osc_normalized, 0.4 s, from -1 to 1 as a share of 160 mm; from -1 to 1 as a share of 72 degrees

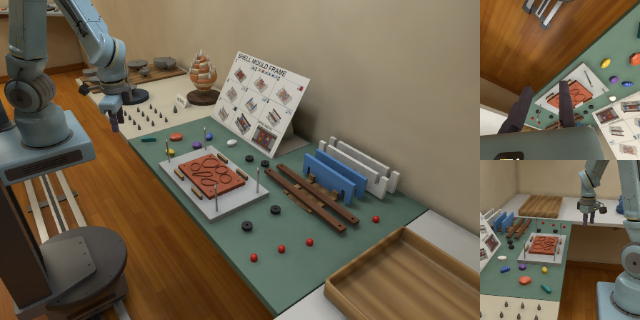R 239 -321 219, -1 1 -100, 56 83 0, 43. Base. Camera 13 -1243 657, 48 68 -55, 82 -58 0

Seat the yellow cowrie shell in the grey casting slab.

[0.618, 0.292, -0.482, 0.000, 0.006, -0.243, 0.09, 0.000, 0.000, 0.000]
